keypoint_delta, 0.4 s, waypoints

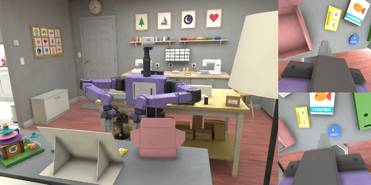R -216 569 1263, 6 94 -34, -91 19 35, 0. L -49 567 1203, -30 94 -17, -87 -20 45, 0. Base. Camera 1465, -1 25 97, 100 2 0

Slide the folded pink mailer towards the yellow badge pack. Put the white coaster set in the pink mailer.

R429541447488496487483498496 L409518433488497508493499499 B500500500
